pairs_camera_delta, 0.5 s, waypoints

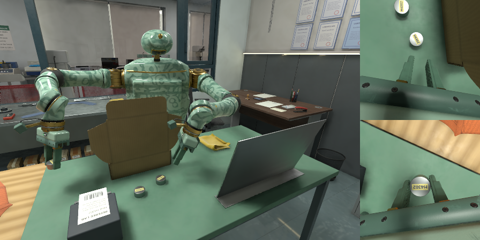R -442 151 628, -11 98 14, -88 -16 44, 39. L -15 152 703, -43 86 27, -12 -36 93, 26. Base. Camera 475, 1 -94 -34

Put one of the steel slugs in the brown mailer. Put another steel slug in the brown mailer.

R: position x=+9 y=-17 z=+35 rotation rx=-0.1 ry=+0.0 rz=+0.0 grip=-13 | L: position x=-15 y=+11 z=-2 rotation rx=-0.5 ry=+2.7 rz=+1.5 grip=+30 | base forward=+0 left=+0 turn_left=+0.0
